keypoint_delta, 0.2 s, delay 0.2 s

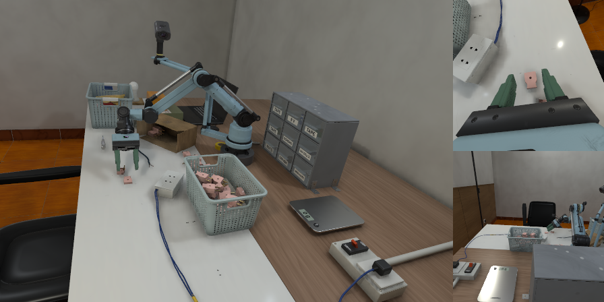R -295 544 930, 26 69 -67, -93 0 -37, 52. Camera 598, 5 42 90, 99 -13 0

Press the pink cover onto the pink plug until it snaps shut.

R504532487490500497509500505
